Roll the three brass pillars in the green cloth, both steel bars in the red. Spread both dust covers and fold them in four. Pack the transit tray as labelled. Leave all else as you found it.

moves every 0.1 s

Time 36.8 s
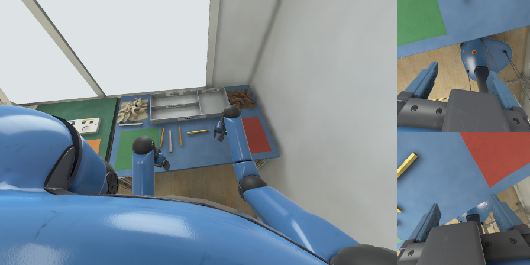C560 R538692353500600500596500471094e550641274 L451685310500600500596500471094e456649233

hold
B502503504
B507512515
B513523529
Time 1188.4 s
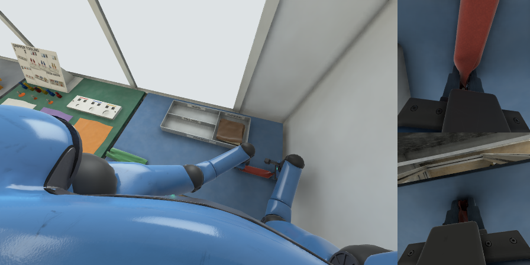C559 R611725308500600500471500404017e567652243 L559725323499600500471500404018e494641284

R500499500500500500497 L500500500500500500496
hold
R500500500500500500497
hold
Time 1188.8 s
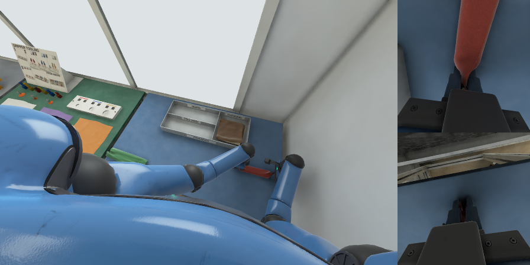C560 R611724308500600499471500404012e567652243 L559725323499600500471500404015e494641284

R500500500500500500494 L499499500500500500493
R500500500500500500494 L499499500500500500493
L499500500500500500495
L499500500500500500495
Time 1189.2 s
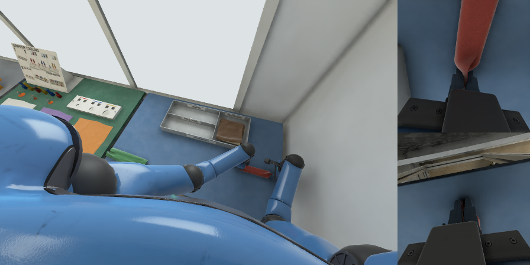C560 R611725308500600500471499404007e567652243 L559724323500600500471500404007e494641284

hold
hold
hold
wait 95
R501496500 L499497500
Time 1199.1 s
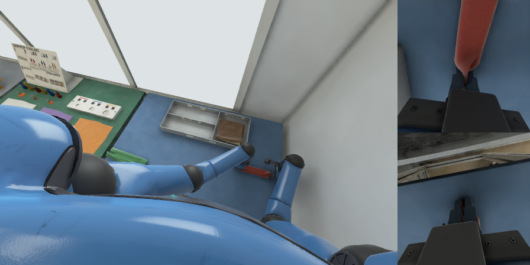C560 R611724308500600500471499404007e567652243 L559724323500600500471500404007e494641284

R500493500 L499494500
R500492499 L499492500
R501491499 L499491500
R501490500 L499491500
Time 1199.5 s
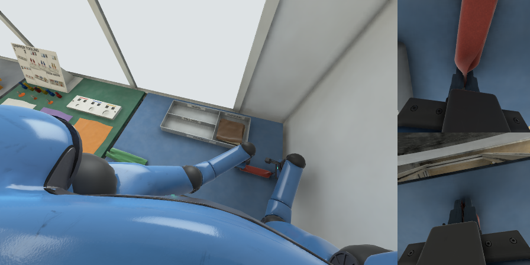C560 R611722308500600500471499404007e566652242 L559722322500600500471500404007e493641283

R501491500 L499491500
R501491500 L499492500
R501492500 L499493500
R501494500 L499495500
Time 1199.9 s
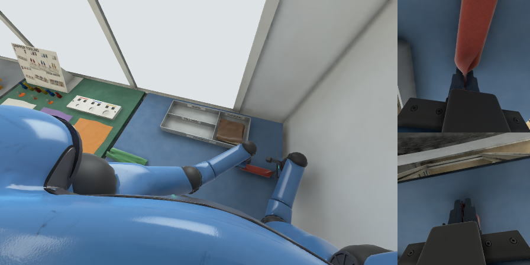C560 R611719308500600500471499404007e566652242 L559719322500600500471500404007e492642283

hold
hold
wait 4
B500501500
B500502500
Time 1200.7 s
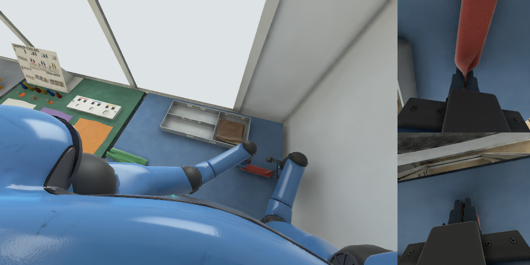C560 R610718308500600499471499404007e566652242 L559718322500600500471500404007e492642283

hold
B500502500
B500503500
B500503500
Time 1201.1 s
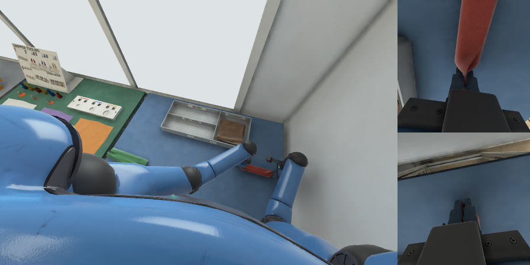C560 R611718308500600499471499404007e566652242 L559718322500600500471500404007e492642283

B500502500
B500503500
B500504500
B500504500
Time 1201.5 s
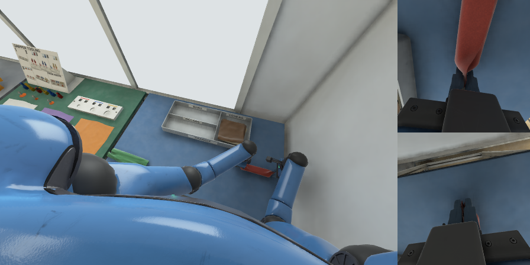C560 R610718308500600499471499404007e566652242 L559718322500600500471500404007e492642283

B500504500
B500504500
B500505500
B500505500
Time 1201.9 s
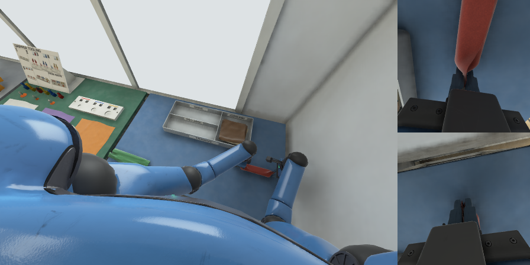C560 R611718308500600499471499404007e566652242 L559718322500600500471500404007e492642283

B500505500
B500505500
B500505500
B500505500
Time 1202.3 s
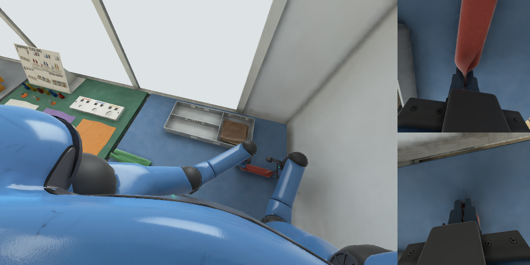C560 R611718308500600499471499404007e567652242 L559718322500600500471500404007e493642283

B500505500
B500506500
B500506500
B500505500
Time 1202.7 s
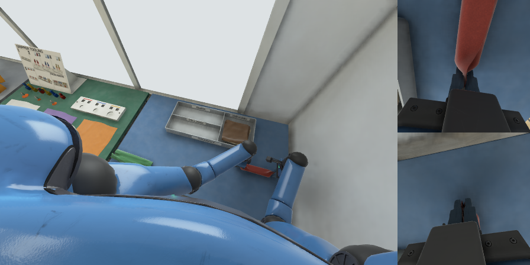C560 R611718308500600499471499404007e566652242 L559718322500600500471500404007e492642283

B500505500
B500505500
B500505500
B500505500
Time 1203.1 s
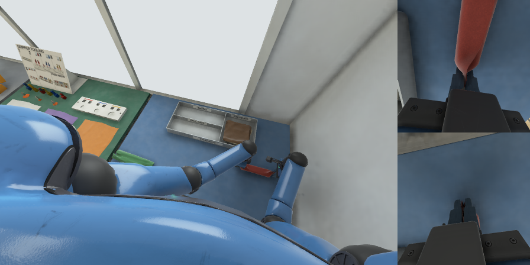C560 R611718308500600499471499404007e566652242 L559718322500600500471500404007e492642283

B500505500
B500505500
B500504500
B500504500
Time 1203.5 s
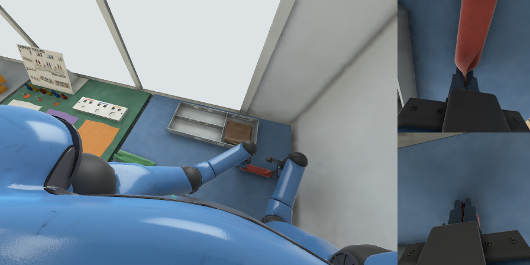C560 R611718308500600499471499404007e567652242 L560718322500600500471500404007e493642283

B500504500
B500504500
B500503500
B500503500
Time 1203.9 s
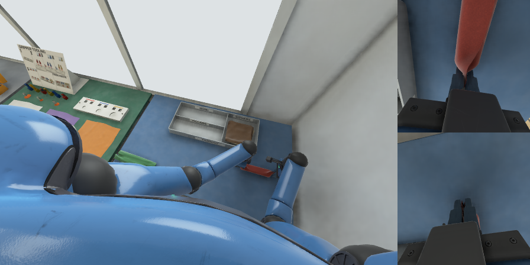C560 R611718308500600499471499404007e566652242 L559718322500600500471500404007e492642283

B500503500
hold
B500502500
hold
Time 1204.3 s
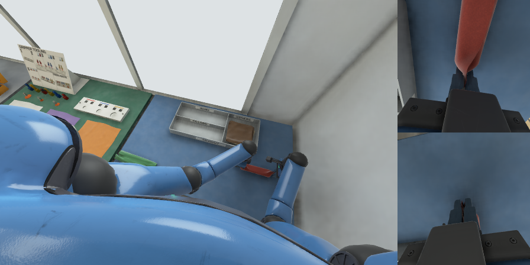C560 R611718308500600499471499404007e566652242 L559718322500600500471500404007e492642283

hold
B500501501
hold
hold
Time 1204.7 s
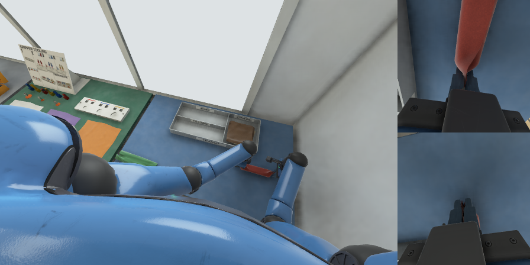C560 R611718308500600499471499404007e566652242 L559718322500600500471500404007e492642283

hold
hold
B500501500
B500502500
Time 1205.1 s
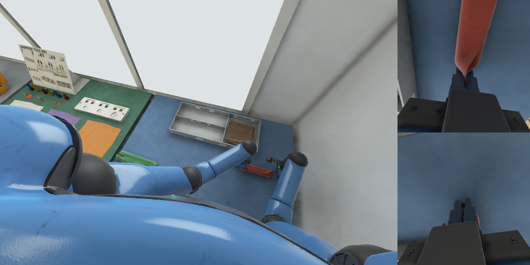C560 R610718308500600499471499404007e566652242 L559718322500600500471500404007e492642283

B500502500
B500502500
B500503500
B500503500
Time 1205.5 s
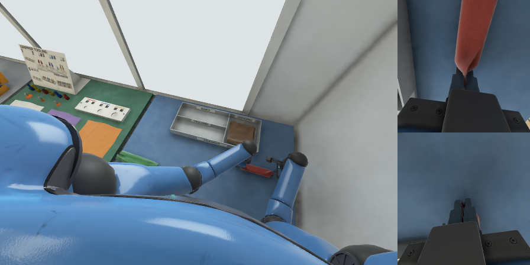C560 R611718308500600499471499404007e566652242 L559718322500600500471500404007e492642283

B500503500
B500504500
B500504500
B500504500
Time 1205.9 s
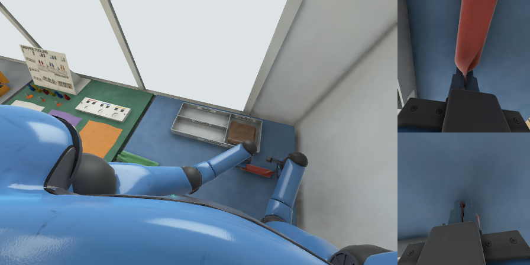C560 R611718308500600499471499404007e566652242 L559718322500600500471500404007e492642283

B500504500
B500505500
B500505500
B500505500
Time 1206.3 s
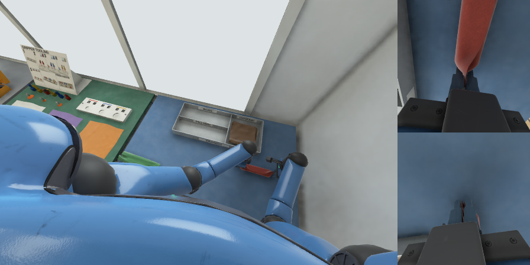C560 R611718308500600499471499404007e566652242 L559718322500600500471500404007e492642283

B500505500
B500505500
B500505500
B500506500
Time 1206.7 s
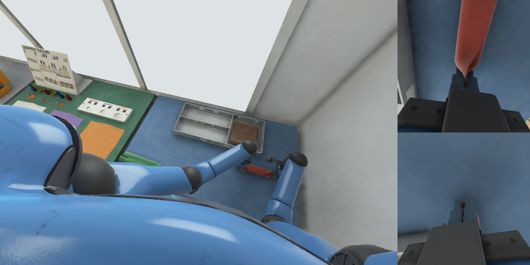C560 R611718308500600499471499404007e567652242 L559718322500600500471500404007e493642283

B500506500
B500505500
B500505500
B500505500
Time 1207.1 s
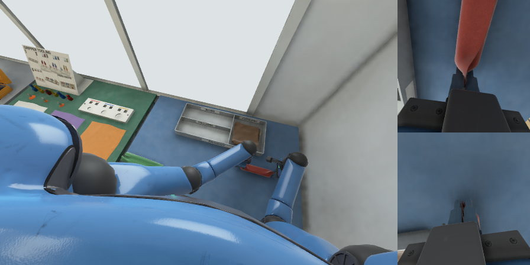C560 R611718308500600499471499404007e567652242 L559718322500600500471500404007e493642283

B500505500
B500505500
B500505500
B500505500
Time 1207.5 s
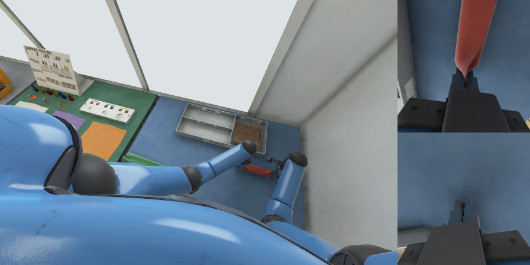C560 R611718308500600499471499404007e567652242 L559718322500600500471500404007e493642283

B501505500
B501504500
B500504500
B499504500
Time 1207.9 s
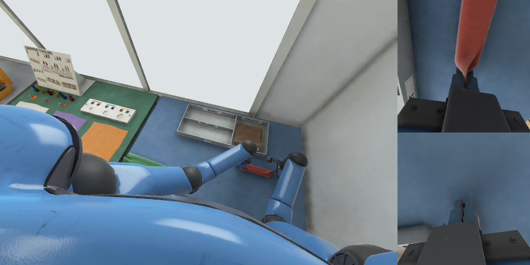C560 R611718308500600499471499404007e566652242 L559718322500600500471500404007e492642282

B500503500
L498498500 B500503500
hold
B500502500
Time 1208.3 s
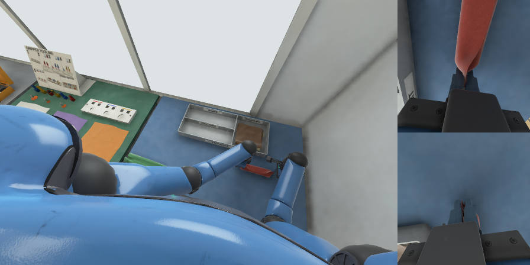C560 R611718308500600499471499404007e567652242 L559718322500600500471500404007e492642283

B500502500
B500502500
B500501500
hold
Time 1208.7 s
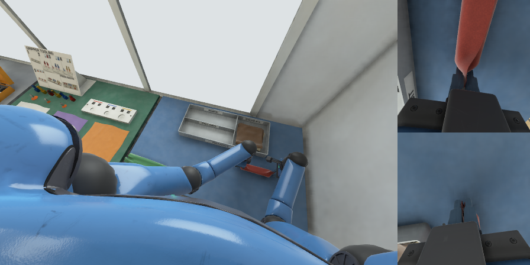C560 R611718308500600499471499404007e566652242 L559718322500600500471500404007e492642283

B500501500
hold
hold
hold
B500501500
